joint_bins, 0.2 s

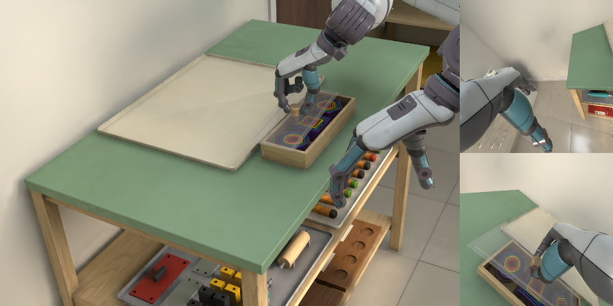R joints 139 43 -88 126 65 -92 89, 675 -66 105, 2 1 -100, 99 -12 2, 8, tips 21 39 153, 23 78 154, 9 55 79. L joints 121 95 -40 135 90 -102 57, 469 443 256, 0 0 -100, -94 -35 0, 119, tips 22 14 152, 30 -130 154, 6 -130 154. Torso joints 268. Base. Camera 492 1254 843, 22 -81 -54, -97 -22 -6

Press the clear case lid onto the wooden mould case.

127 139 130 140 128 123 133 0 128 128 128 128 128 128 128 128 128 128 128 128 128 128 128 128 255 128 128 128 128 128 128 128 128 128 128 128 128 128
